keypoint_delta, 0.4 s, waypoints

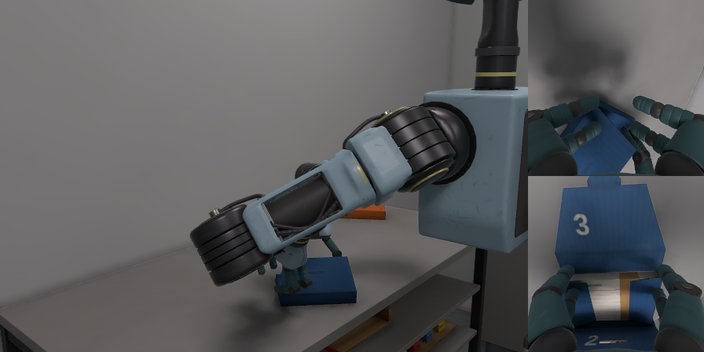R 112 462 1148, 0 99 -12, 100 0 4, 110, tips 19 -63 131, 19 63 131, -19 61 132, -19 -62 131. L 15 444 1042, -31 87 39, -63 -50 59, 36, tips 19 26 110, 19 -26 111, -19 -26 110, -19 26 111. Base. Camera 496, 0 20 98, 100 1 0

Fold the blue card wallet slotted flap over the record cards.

R501508499507502502498500502t500500500i500500500m500500500r500505502 L526523519473493478471493492t500500500i500500500m500499501r500500500 B500500500
